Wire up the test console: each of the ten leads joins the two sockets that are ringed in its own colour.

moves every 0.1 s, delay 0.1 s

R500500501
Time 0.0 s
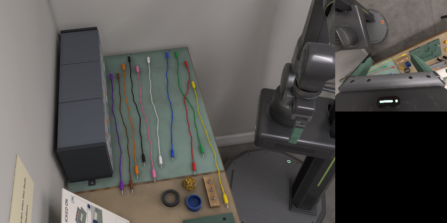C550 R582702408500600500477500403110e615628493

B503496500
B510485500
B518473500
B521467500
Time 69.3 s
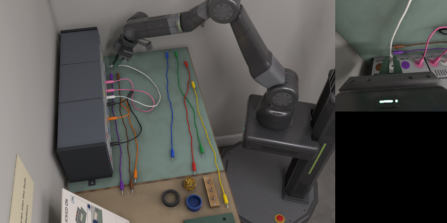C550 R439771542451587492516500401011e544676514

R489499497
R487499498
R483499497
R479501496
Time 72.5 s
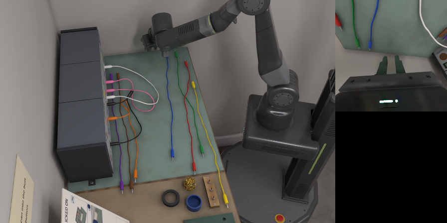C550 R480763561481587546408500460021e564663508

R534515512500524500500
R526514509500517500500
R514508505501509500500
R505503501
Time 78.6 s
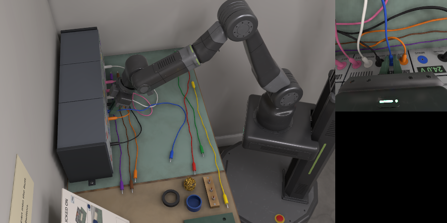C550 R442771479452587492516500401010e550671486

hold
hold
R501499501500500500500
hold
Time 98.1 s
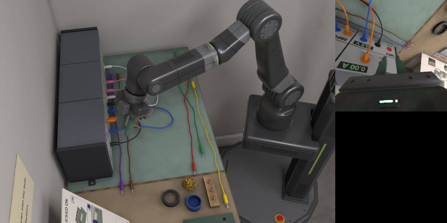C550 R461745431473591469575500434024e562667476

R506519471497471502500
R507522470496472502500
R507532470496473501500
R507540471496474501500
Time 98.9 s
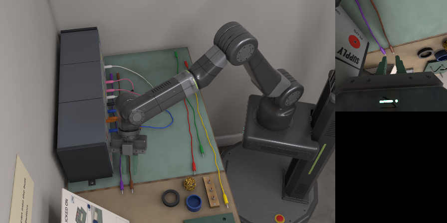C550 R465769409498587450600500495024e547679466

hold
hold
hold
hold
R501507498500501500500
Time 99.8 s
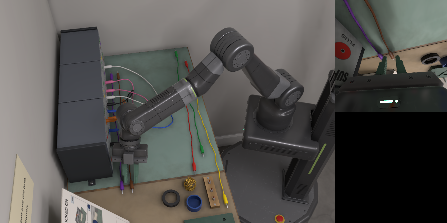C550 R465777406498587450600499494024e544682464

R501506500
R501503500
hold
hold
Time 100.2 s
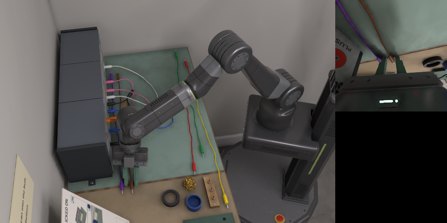C550 R465780406497587450600500494024e543683463

R501498501500501500476
hold
hold
hold
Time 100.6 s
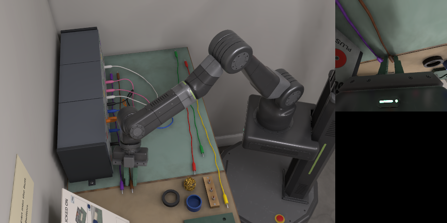C550 R465780406497587450600500493011e543683463

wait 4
R501500501
hold
hold
R504489497
R508476493
R511464489
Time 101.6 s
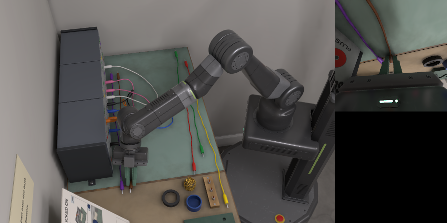C550 R465779405497587450600499493010e544682463

R513458487
R516456487500499500500
R521456487
R530458491499498500500
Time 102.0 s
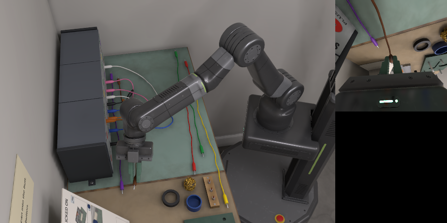C550 R471762400497587450600500494010e552676464

R540460494499496500500
R550465499500495500500
R557470502500494500500
R561475506500493500500
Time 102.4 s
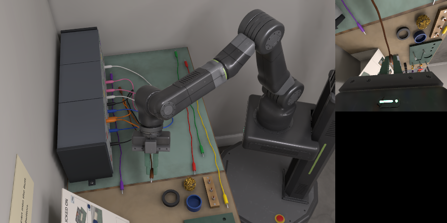C550 R487745397499587450600500499010e566667469

R564478508500493500500
R565479508500493499500
R565479508500492499500
R565478507500492499500
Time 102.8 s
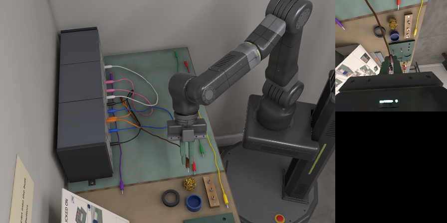C550 R514735400504586450600500508010e586658480

R565477505500493500500
R563474501500493500500
R561470496500493499500
R558467491500493499500
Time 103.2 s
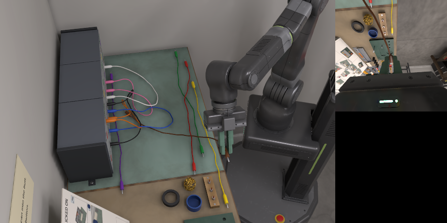C550 R542725402509586451598501519010e603654494

R556465487500494500500
R554463484500494499500
R551463482500494499500
R540469484500496499500
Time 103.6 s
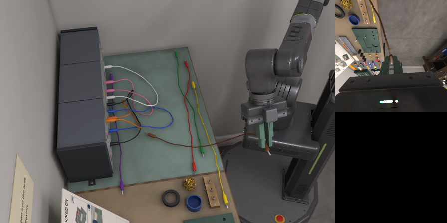C550 R567710397514587452596500528010e609654503

R529477489500497499500
R515488495
R504496498499499500500
hold
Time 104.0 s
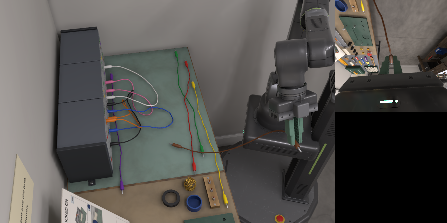C550 R580700392516587453595500533010e608654504

hold
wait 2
R499500501
R498500501
hold
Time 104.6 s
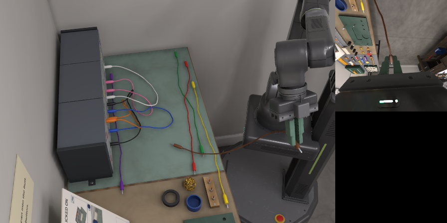C550 R580700392517586453594500533010e608654504

hold
hold
R488495516501506500500
R475491533503513501500
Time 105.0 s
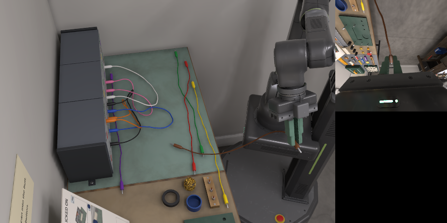C550 R579700392516587453595500532010e608654504

R464487547504518501500
R458486553504521501500
R455486556505522500500
R455486558505523500500
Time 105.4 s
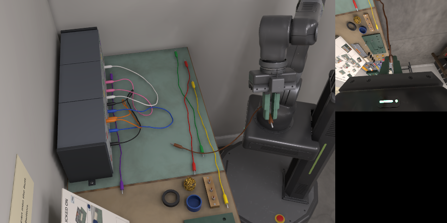C550 R563695412503589454600500505010e613655513

R455488557505522500500
R455491557504522500500
R454496557503521500500
R454501557502520500500
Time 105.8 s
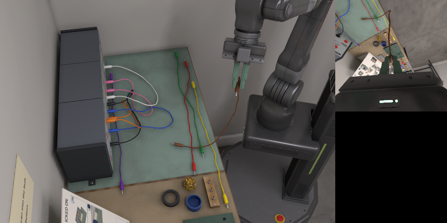C550 R543690436489591461596499472010e620656515

R453506556502519500500
R453510555501518500500
R453514555500518501500
R453516555500517502500
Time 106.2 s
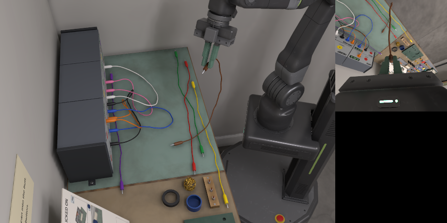C550 R523693460480592466585499447010e623655509

R453517554500516501500
R453518553500516501500
R454519554499517502500
R455519554499516502500
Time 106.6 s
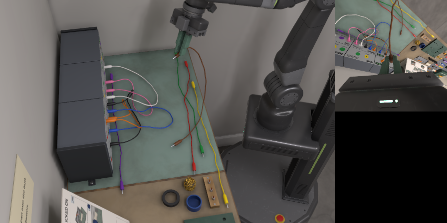C550 R503701483471591471570499429010e615654501

R456522553500515502500
R458526552500515502500
R461531550500514502500
R464535548500513502500
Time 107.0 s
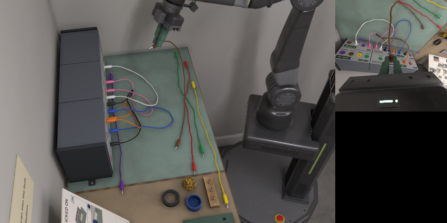C550 R485711506463590477552499415010e600654500

R468539546500511502500
R472542544500510502500
R474545542500510502500
R475546541500509502500
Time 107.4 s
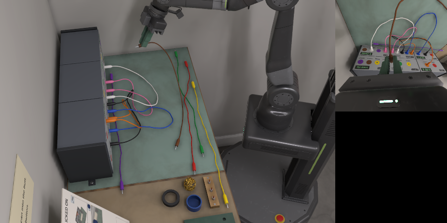C550 R471728525458589483538500407010e584657503

R475547541500508502500
R475546540500508502500
R475544538500508502500
R476542535500508502500
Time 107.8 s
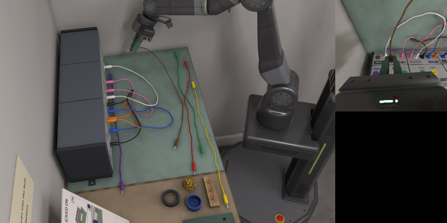C550 R460748542454588487526500403010e567662511

R475539530500507502500
R473534523500506502500
R471527513
R471521504500502501500
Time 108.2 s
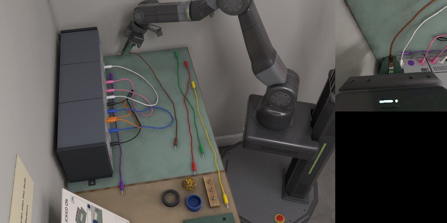C550 R448764554451587491517500401010e552671518

R475514499
R482509498
R491504498
hold
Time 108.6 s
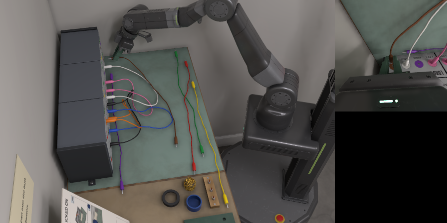C550 R438770554451587492516500401010e542678520

hold
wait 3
R502499499
hold
R502498499
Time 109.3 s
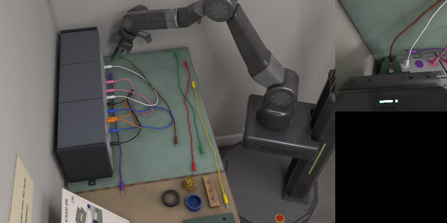C550 R438770554450586492516500401010e542678520

hold
R501499499
hold
R497499499
R491499497
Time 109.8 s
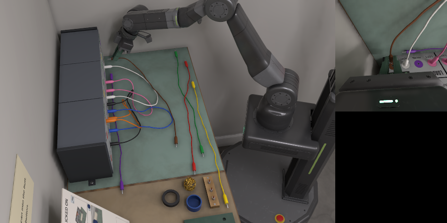C550 R438770554450586492516500401010e542678520

R488499496
R487499497
R485499497
R480501497
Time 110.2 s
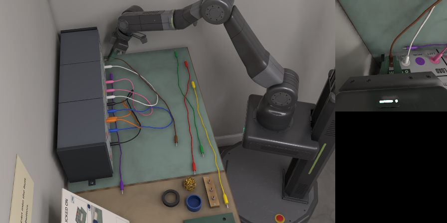C550 R433770552451587492516500401010e539681519

R481501497
R486501498
hold
hold
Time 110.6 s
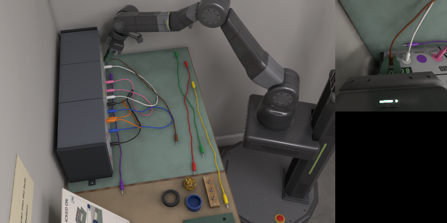C550 R430770552453588492516499401010e535684519

R490501499
R493500499
R498500500
R501499500500500502511
hold
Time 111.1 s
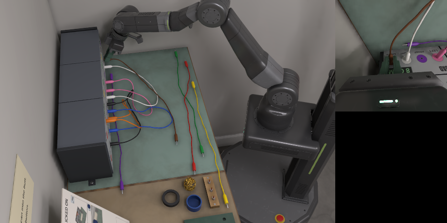C550 R430770552452587492516499401010e535684519

hold
hold
hold
hold
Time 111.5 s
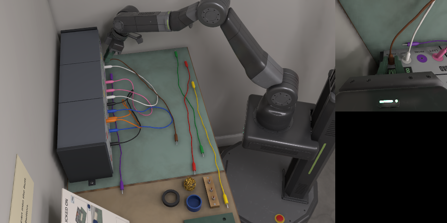C550 R429770552451587492516499401021e536683519

hold
hold
hold
R506482500
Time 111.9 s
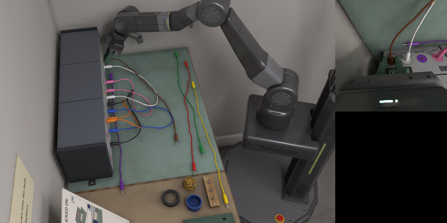C550 R430770552451587492516499401021e536683519

R512463501500499501500
R517447501
R519442498500498500500
R519442485500495500500
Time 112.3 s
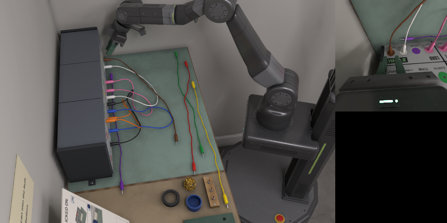C550 R434757552450586491517500401021e543677518

R517447470500493501504
R514458454500491501500
R511471442500490502506
R508482436499489502500
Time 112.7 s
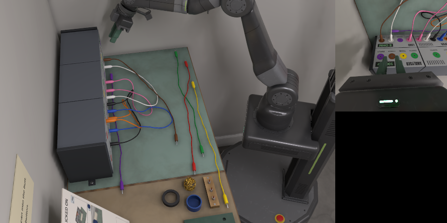C550 R441734540451586487526500404021e555668512

R508488434499489502503
R508494433499489502500
R508497433499489502503
R508501434498489502500
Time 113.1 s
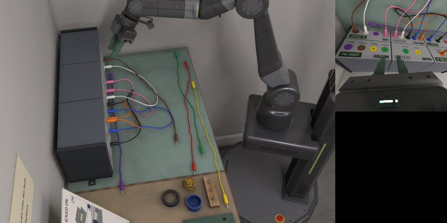C550 R445729512451584478542500409030e563664503

R507504434498488502500
R508507434498488502500
R508508434498489502505
R509508434499489502500
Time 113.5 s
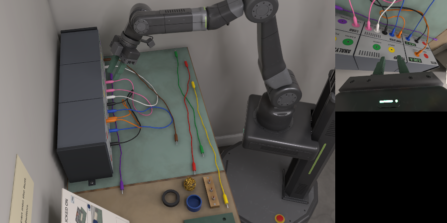C550 R448731483453582468557500418033e566662496

R509509434499489502500
R509512435498489502500
R508515437498489501504
R508521439498490501500
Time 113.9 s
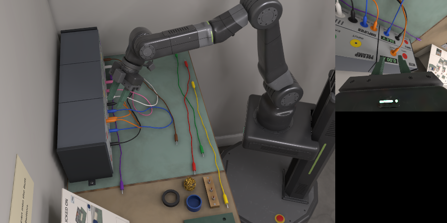C550 R451735454457580459569501428038e566663488

R508527441498491502500
R508535446498492502500
R507540450498493501500
R506544454498494501500
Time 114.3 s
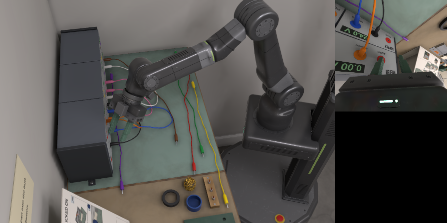C550 R454748428461579452579501438042e561667478

R506544458498495501500
R505537467498496501500
R503528476
R502513488499499500500
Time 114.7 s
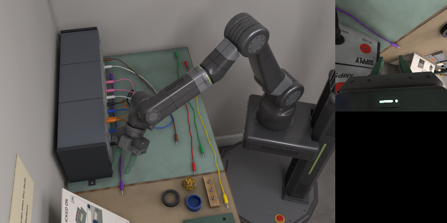C550 R457766410464577447583500444042e554674468

hold
hold
hold
R501499501
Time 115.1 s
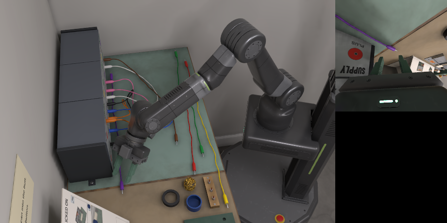C550 R457770406465577446584500445042e552675466

hold
R501499502
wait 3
R503509498
R504518495
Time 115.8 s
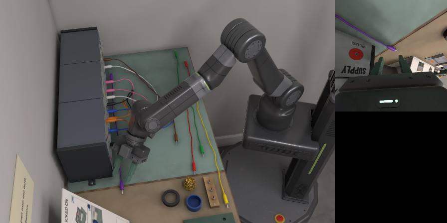C550 R457770407465577446584500445042e552675466

R502521494500499500500
R500517496
R500510499
R501504500
